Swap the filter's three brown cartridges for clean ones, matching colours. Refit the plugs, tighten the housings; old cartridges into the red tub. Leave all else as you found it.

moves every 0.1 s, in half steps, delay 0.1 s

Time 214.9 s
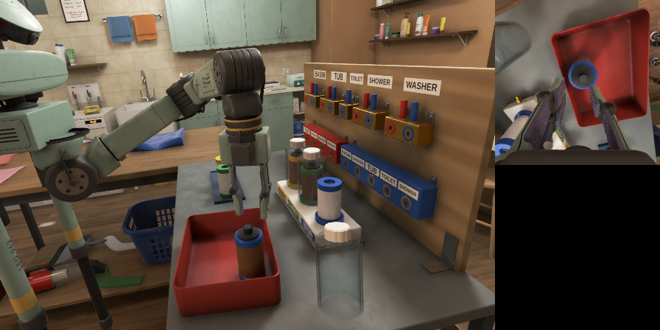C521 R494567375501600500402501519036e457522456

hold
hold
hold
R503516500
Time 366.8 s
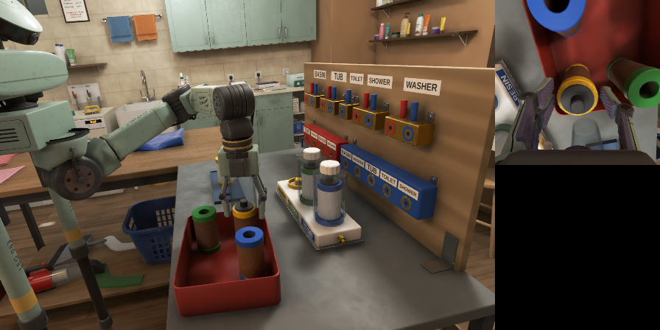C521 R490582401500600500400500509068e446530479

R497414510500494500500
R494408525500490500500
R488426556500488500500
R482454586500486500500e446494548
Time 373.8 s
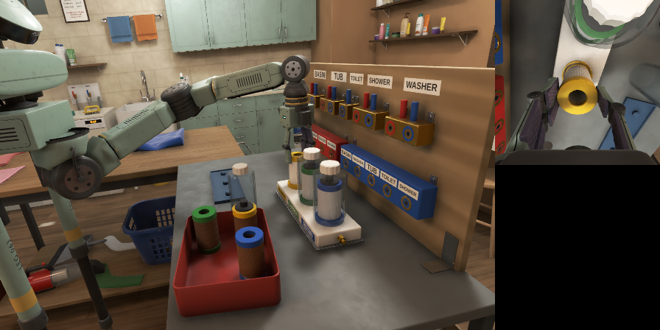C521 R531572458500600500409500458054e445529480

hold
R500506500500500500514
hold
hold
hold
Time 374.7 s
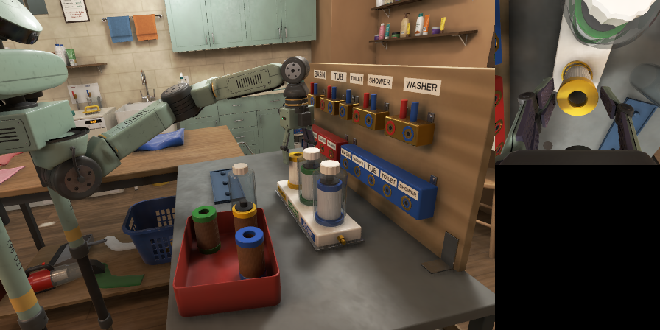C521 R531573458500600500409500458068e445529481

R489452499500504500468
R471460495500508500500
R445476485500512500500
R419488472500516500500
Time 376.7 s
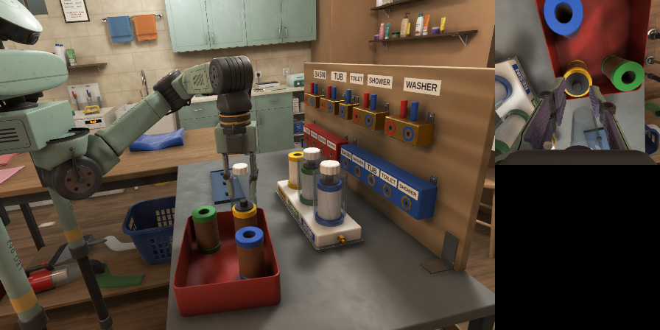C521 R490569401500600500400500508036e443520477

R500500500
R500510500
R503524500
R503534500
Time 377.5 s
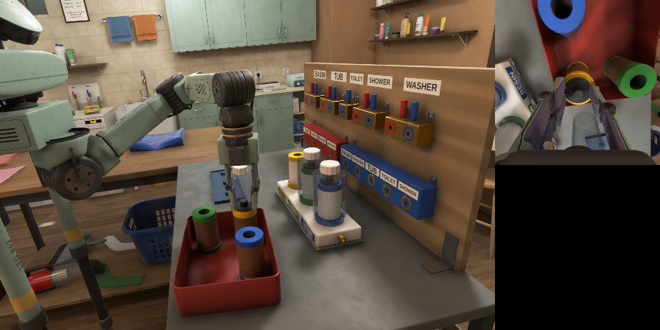C521 R490576401500600500400500509036e444522478

R500502500500500500464
hold
hold
hold
hold
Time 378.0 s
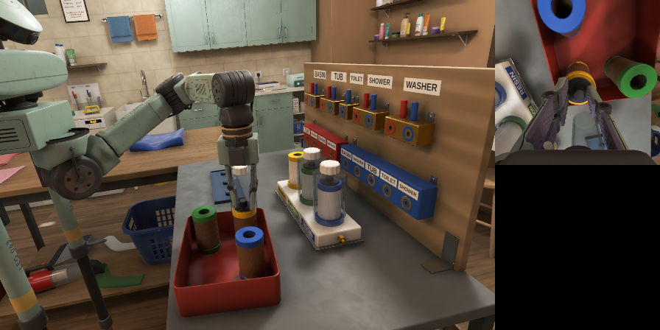C521 R490576401500600500400500509023e444522478

hold
hold
hold
hold
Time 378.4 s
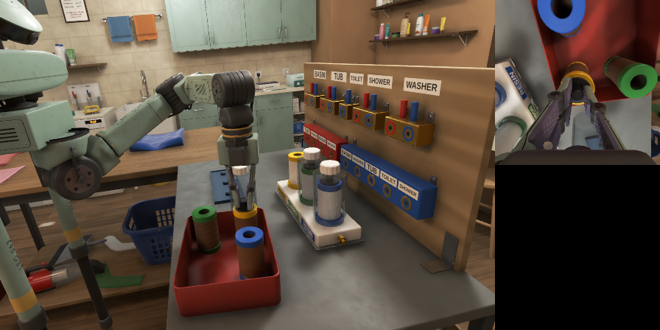C521 R490576401500600500400500509016e444522478

hold
R500498500
R500494500
R500490500
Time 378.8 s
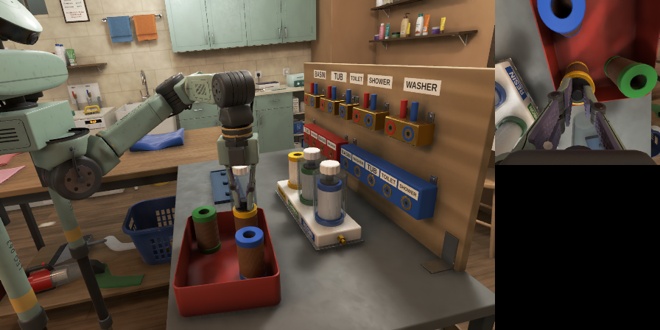C521 R490576401500600500400500509016e444522478

R500486500
R500478500
R500474500
R500480500
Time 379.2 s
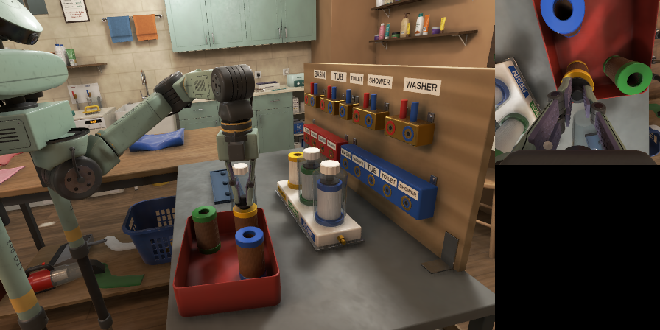C521 R490572401500600500400500509016e443521477

R500492500
hold
hold
R510480515500494500500e497500505
R523460535500486500500
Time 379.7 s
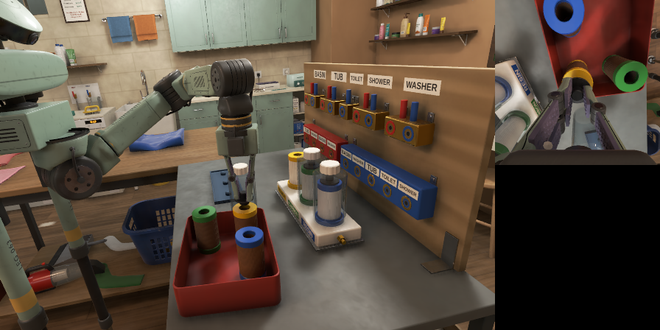C521 R490571401500600500400500509016e443520477

R540448560500482500500
R554452577500480500500
R562460588500478500500
R565472594502476499500
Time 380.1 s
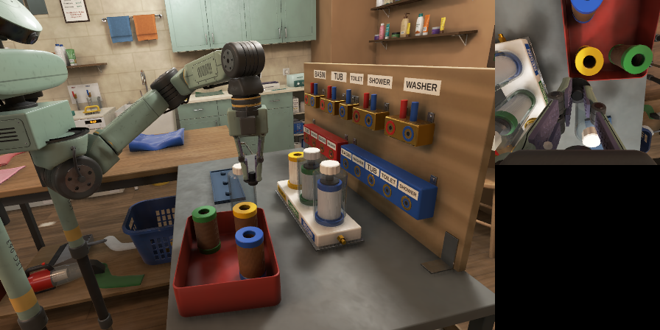C521 R498561412499600500400499498016e440518479

R566484596502476499500
R566492596502476499500
R566500596502476499500
R566502596502476499500
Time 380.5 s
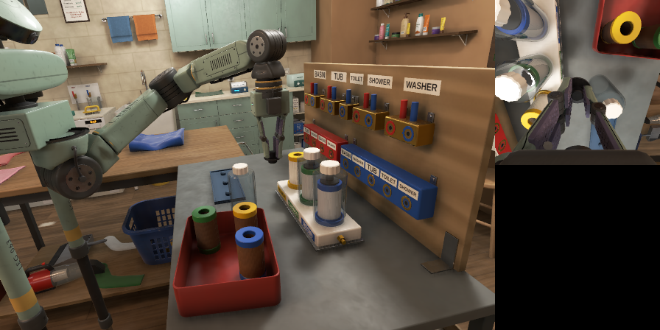C521 R512557431499600499402499481016e439518480

R566502596502478499500
R565504591502478499500
R555512576502480499500
R538518554502484499500
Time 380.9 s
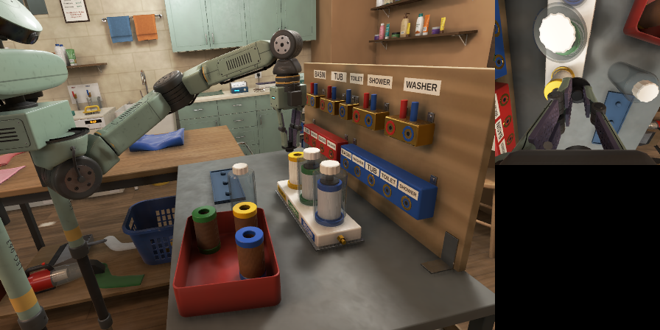C521 R525557450499600499406499465016e443521478

R520514528
R507506509502496499500
hold
hold
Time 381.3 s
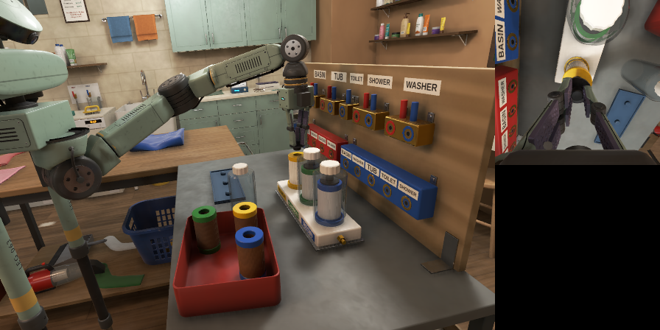C521 R530560458499600500409499458016e446523476

hold
hold
R502516499
R502530499
R503534500
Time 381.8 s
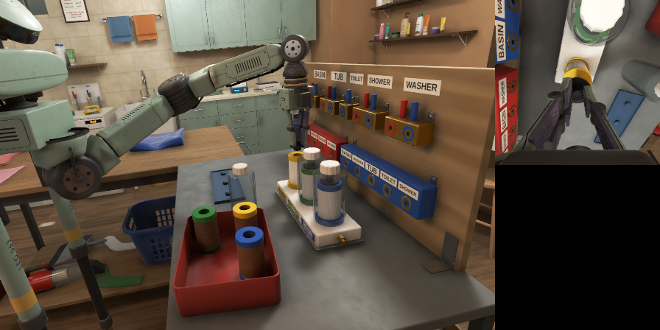C521 R531561458500600500409500458016e446523476

R500526500
R500524500
R500528500
R503532500
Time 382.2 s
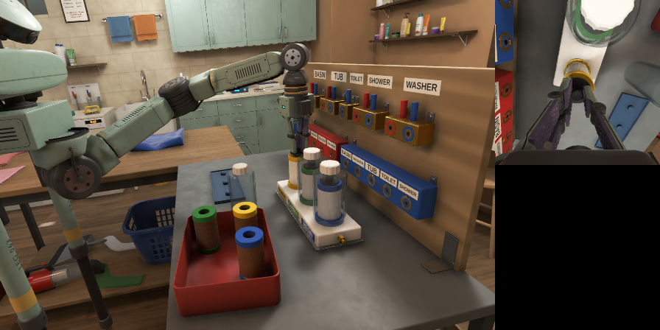C521 R531565458500600500409500458016e445525478

R503532500
R503532500
hold
hold
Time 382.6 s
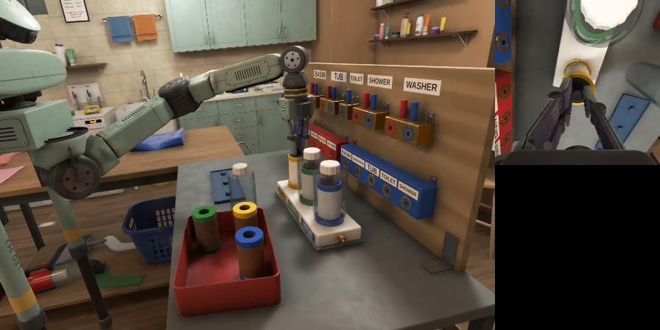C521 R531567458500600500409500458016e445526478

R500520500
R500508500500500500514
R500504500
hold
hold
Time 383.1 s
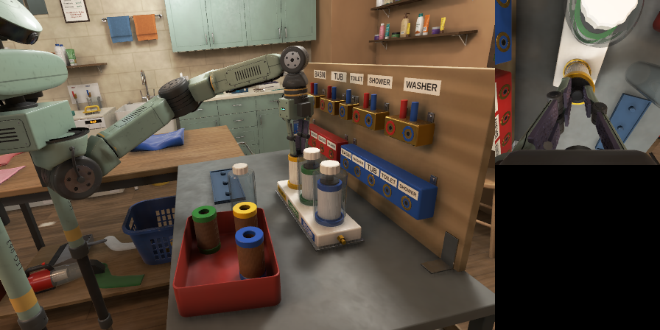C521 R531566458500600500409500458020e445525479

R500506500
hold
R500502500498500501528
R500484500498502501500
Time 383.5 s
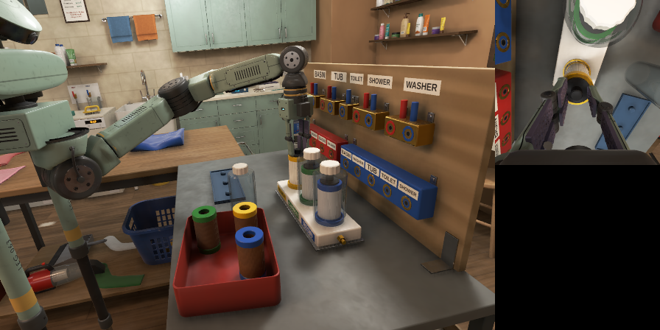C521 R530566457501600500409501458029e445525479

R496464498500504500500e504492492
R474458490500506500500
R447472481501508502500
R423488474500508500500
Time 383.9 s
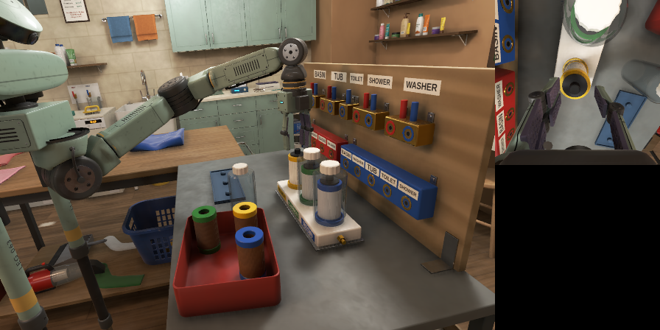C521 R528561457500600500408500460056e444524479

R409496465500508500500
R399500463500506500500
R396502460500506503500
R398506461500508503500
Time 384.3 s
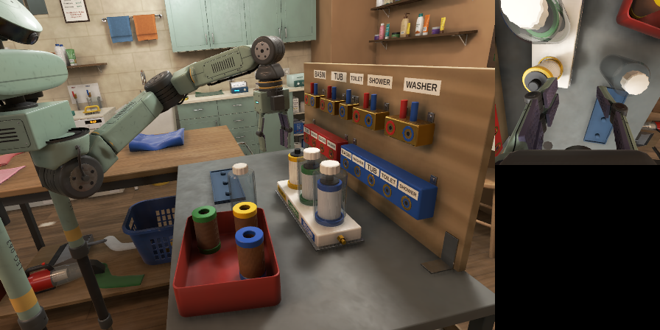C521 R510559450501600501406501465057e431520488

R402510463498508501500
R421518471498506501500
R447524481497504502500e475512520
R474518490e492514512
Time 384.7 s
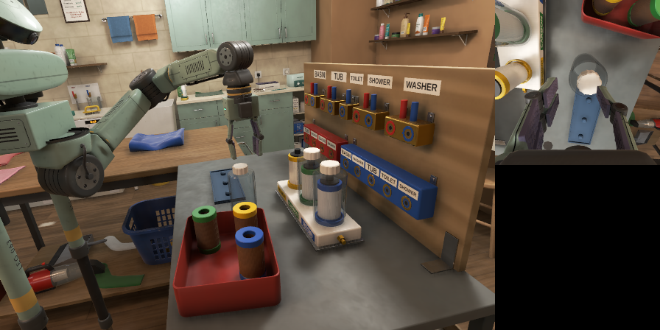C521 R491561443501600501405502470057e418518495

R491510495500502503500
R499500498
hold
R500504500
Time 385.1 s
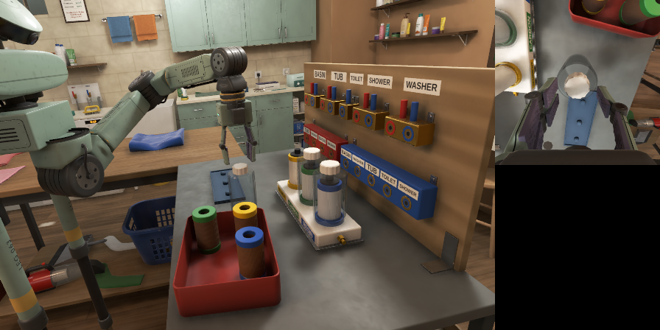C521 R488564442500600500404500471057e417519496

R500518500
R502532499
R501536502
R500528500
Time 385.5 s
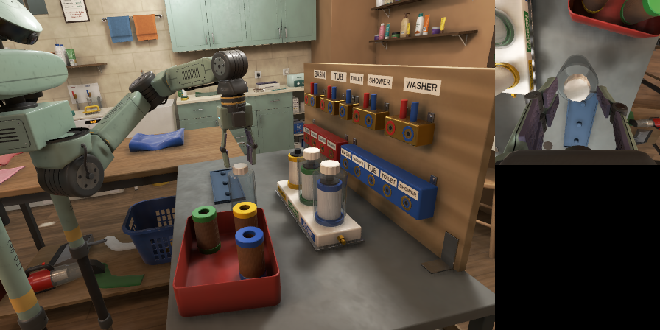C521 R488567442500600500404500471057e418521496

R500516500
hold
hold
R500500500499500498475
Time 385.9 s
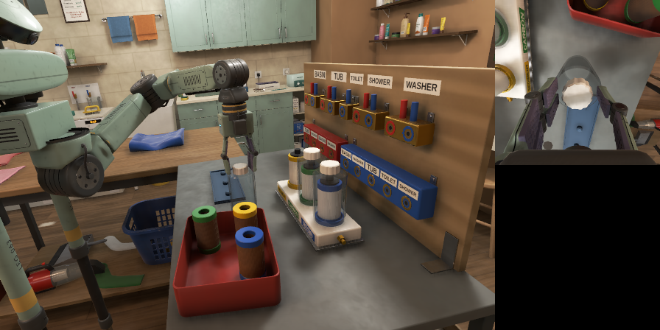C521 R488571442500600500404500471057e418522497

hold
R500500500500500500500
R500500500
hold
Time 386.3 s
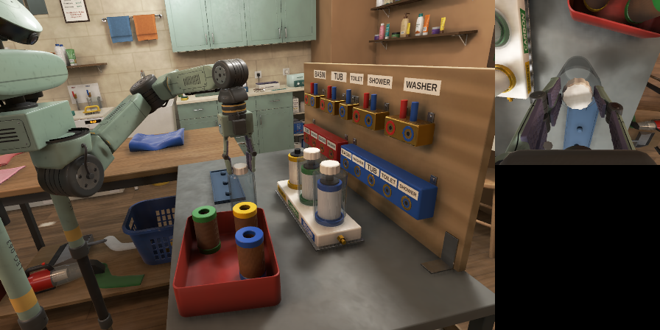C521 R488571442500600500404500471045e417522497

hold
hold
hold
hold
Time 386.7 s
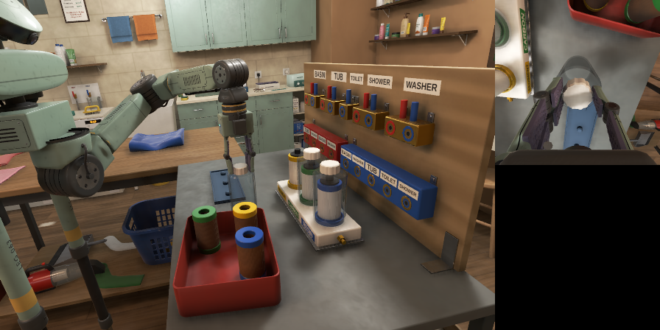C521 R488571442500600500404500471042e418522497

hold
R500474500500498500500
R500444500
R504414502500496500500
